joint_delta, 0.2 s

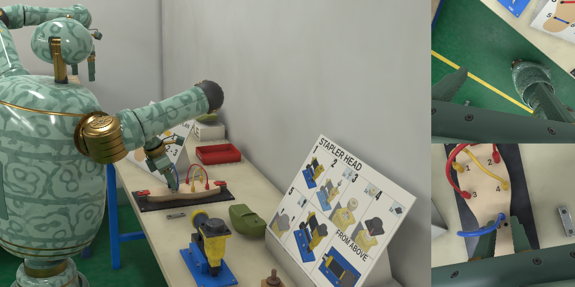R joints 116 12 -122 122 -136 88 -69, 425 -71 60, 36 -15 -92, -39 -92 0, 24. L joints 11 131 5 103 163 -103 46, 404 428 332, 0 0 -100, 0 -100 0, 110. Torso joints 261. Base. Camera -658 -1495 861, 62 70 -35, 75 -66 1

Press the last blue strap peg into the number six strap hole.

R498512493485500486483500 B500500500
